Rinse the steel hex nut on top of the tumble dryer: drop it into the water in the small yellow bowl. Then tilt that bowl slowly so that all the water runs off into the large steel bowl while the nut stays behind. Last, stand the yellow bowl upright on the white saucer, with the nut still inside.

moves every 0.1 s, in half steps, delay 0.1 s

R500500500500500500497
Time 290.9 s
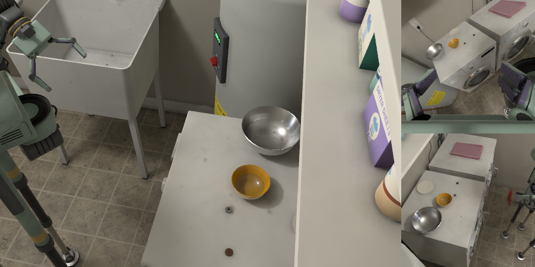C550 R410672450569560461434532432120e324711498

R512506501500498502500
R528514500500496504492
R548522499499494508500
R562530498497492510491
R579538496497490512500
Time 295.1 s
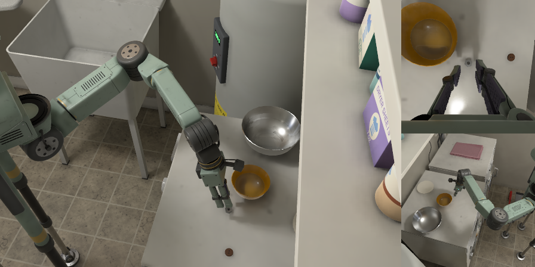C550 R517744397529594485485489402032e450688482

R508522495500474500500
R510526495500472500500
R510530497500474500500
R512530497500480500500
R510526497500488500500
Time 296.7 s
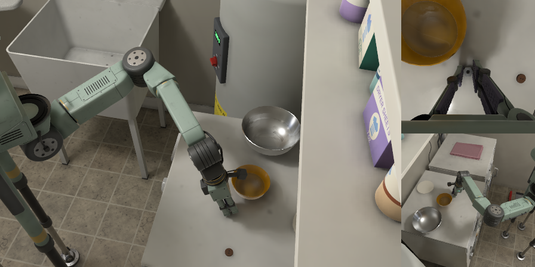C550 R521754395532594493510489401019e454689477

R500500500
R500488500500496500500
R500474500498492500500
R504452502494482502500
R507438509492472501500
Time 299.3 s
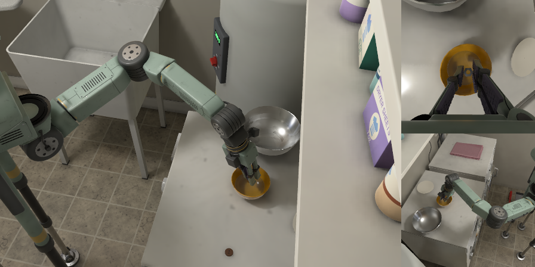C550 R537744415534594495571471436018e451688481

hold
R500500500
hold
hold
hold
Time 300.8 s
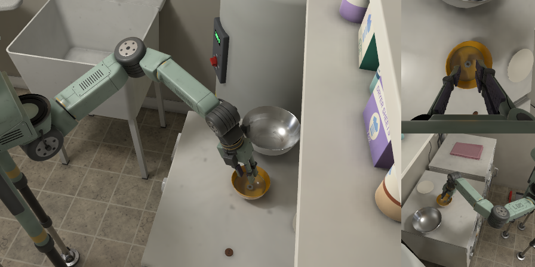C550 R532739415534594496585467458032e447683483

R462496499490466501500e489508517
R460500499490468501500e490520521
R466510500490472501500e493520518
R476520500492476501500e495514512
R492532497496486502500
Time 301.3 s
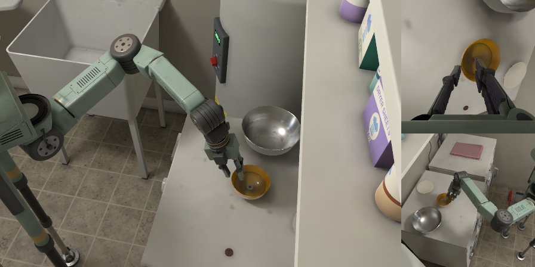C550 R523739415534594496593465486032e444686488

R506538498498494502500
R510536499
R508526501
R504514498
hold
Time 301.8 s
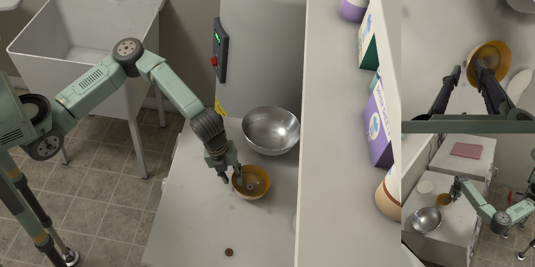C550 R524747415534594497594466491032e446689487

R502500500
hold
R500500500500500500468
hold
hold
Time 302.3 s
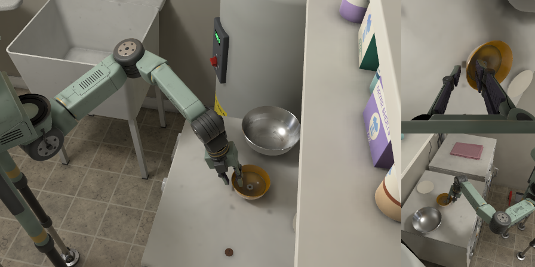C550 R524747415534594497594466491027e446689487

hold
hold
hold
hold
hold
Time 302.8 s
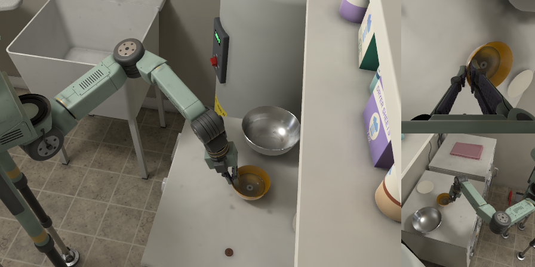C550 R524747415534594497594466491008e446689487

R500498500
R500494500
R500486500
R502470500500498498500
R502458502
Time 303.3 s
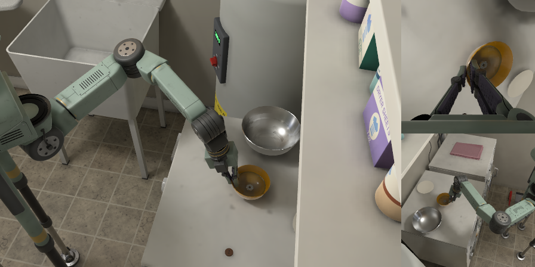C550 R524746415533594497594467491007e446688487

R502442504500496498500
R503432510500494498500
R511426521500492498500
R520432535500488500500
R529446550500484500500e500504502
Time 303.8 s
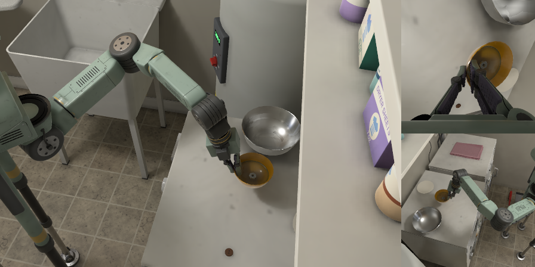C550 R526730418534594498594466496007e444681485

R536462561500484498500e506522506
R539482569500484498500
R541492573500482498500
R539498571498484498500
R539498571496486498500
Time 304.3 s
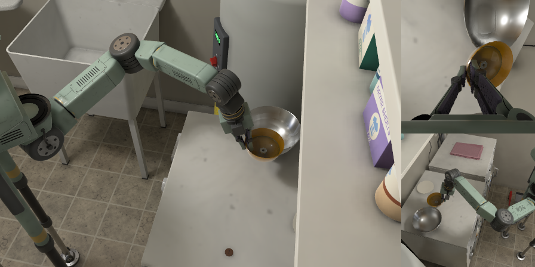C550 R535724435533594503594467511007e445684487

R537496569492488497500
R534494563488492497500
R528494552486496497500
R521494542488498497500
R514496527492498495500
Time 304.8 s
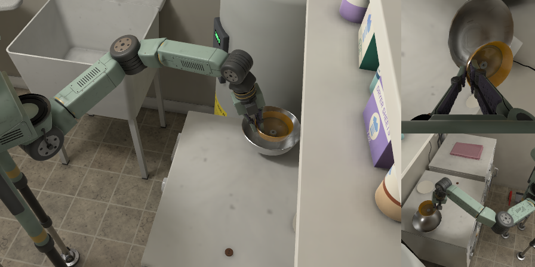C550 R544723450533594496593468521007e444688489

R509494515494500496500
R504496506
hold
hold
R500498500
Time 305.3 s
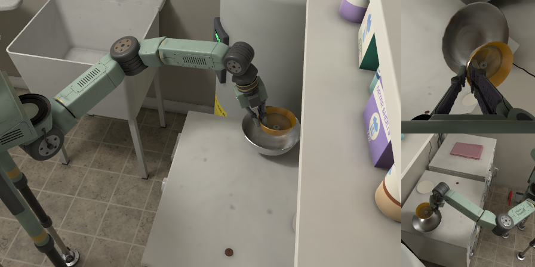C550 R546723453535594493592468522007e444689490

hold
R500502500496500498500
R498508500492500497500
R498520502490500497500
R500532502488500497500
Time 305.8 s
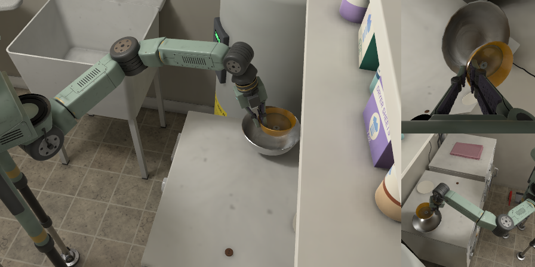C550 R546724454535593490592468523007e443692492

R500540500488500499500
R498544500486500499500
R498540502488500497500
R500534504488500497500
R500522502488500497500
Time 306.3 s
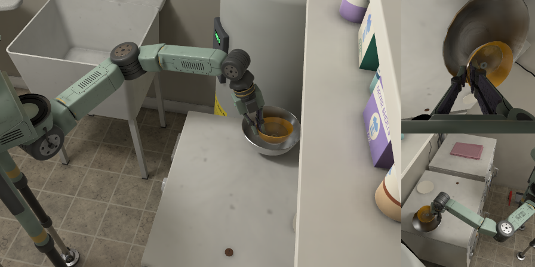C550 R546735454536591480592470526007e441701496

R500512502488498497500
R498502502488500497500
R498500502488500497500
R500500504488500497500
R500498504490500497500
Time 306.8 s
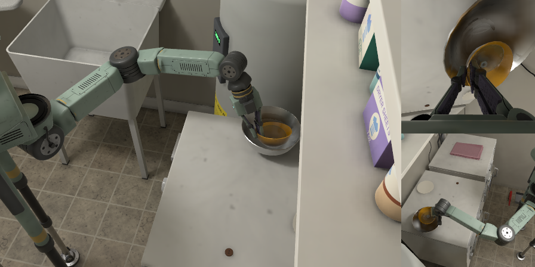C550 R546738454537588470591472530007e439706499

R500498502490500499500
R500496502488500499500
R500496502488500497500
R500494504488500497500
R498492502490500497500
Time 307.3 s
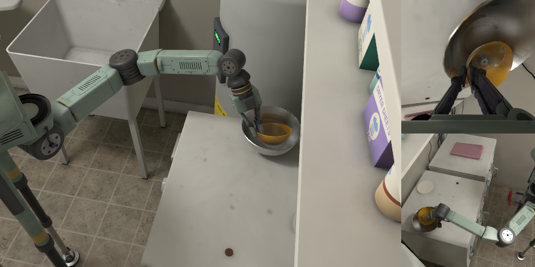C550 R546737455538584461591474533007e437709500

R500492504490500497500
R500492504488500497500
R500492504486500497500
R500492504488500497500
R498492504488500497500
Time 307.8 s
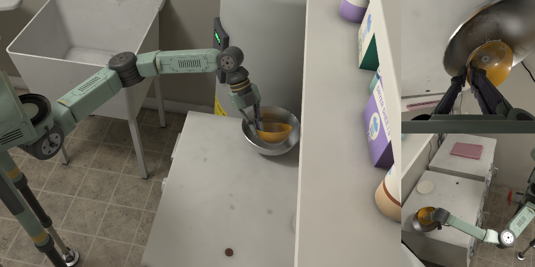C550 R546736456539579453591477535007e436713501

R498492504488500497500
R500494506488500497500
R500494504488500499500
R500494504488500499500
R500492504488500497500
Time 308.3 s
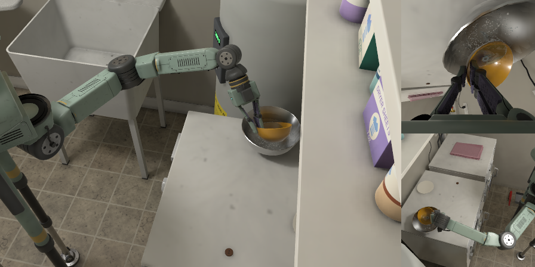C550 R546735457539574445591480537007e435716501

R500492504488500497500
R500494506488500497500
R498494504488500497500
R498494504486500497500
R500494506486500497500
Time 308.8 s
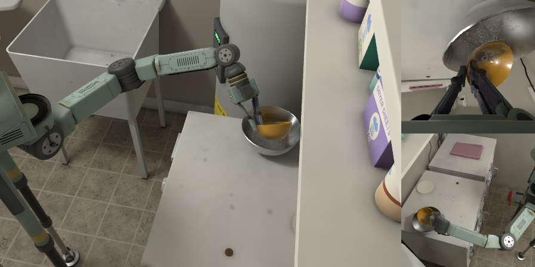C550 R545733458540567437590482539007e434720502

R500494506488500499500
R500494506488500499500
R500494504488500497500
R500496506486500497500
R500496506488500497500
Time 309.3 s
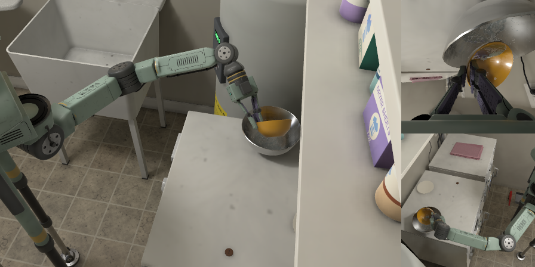C550 R545732459541559430590486541007e434724502

R498496506488500497500
R498494506488500497500
R500494506486500499500
R500494506488500499500
R500496506488500499500
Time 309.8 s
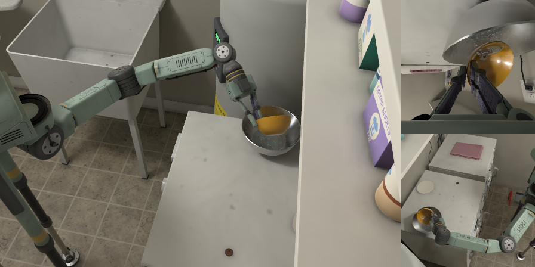C550 R545731461541550424590490542007e433727502

R500496506490500497500
R500496504490500497500
R500496504490498497500
R500498504490500499500
R500498506490500499500
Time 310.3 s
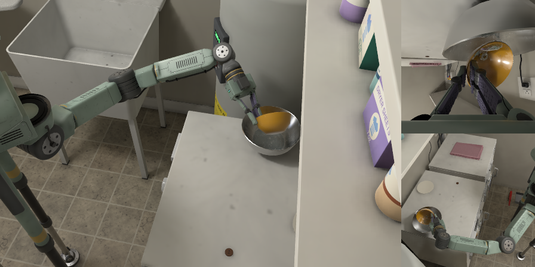C550 R545730462542543420590493544007e433730501

R500498504490500497500
R498496504492500497500
R498496504492500497500
R500496504492500499500
R500498504492500499500
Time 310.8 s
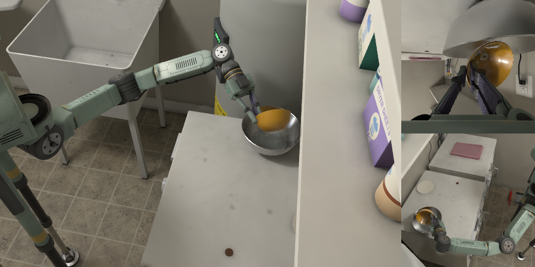C550 R545730463542536417590496544007e433733501

R500498504492500497500
R500498504492500497500
R500498504494500500500
R500498502494500500500
hold
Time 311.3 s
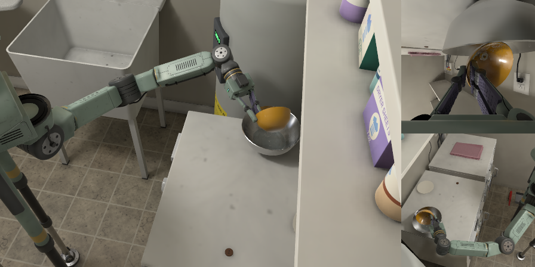C550 R545729465542531415590498544007e433734500

R500498502496500498500
hold
hold
hold
hold
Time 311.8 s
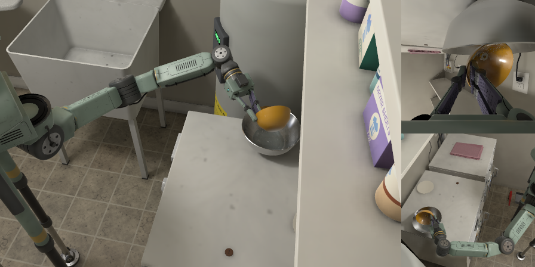C550 R545729465543529414590498544007e433735500

hold
hold
hold
hold
hold
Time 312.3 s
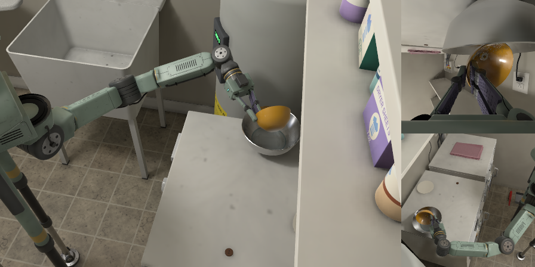C550 R545729465543529414590498544007e433735500

hold
hold
hold
hold
hold
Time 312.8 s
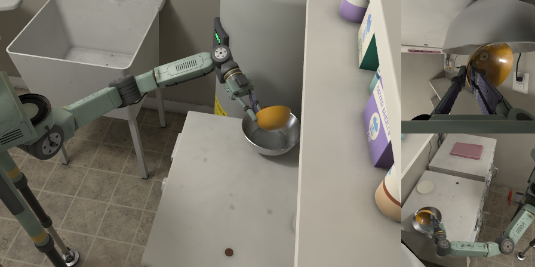C550 R545729465543529414590498544007e433735500

hold
hold
hold
hold
hold
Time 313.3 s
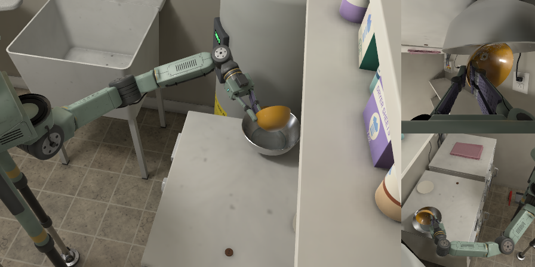C550 R545729465543529414590498544007e433735500

hold
hold
R500498498504500500500
R500494494510500501500
R499488490520500501500
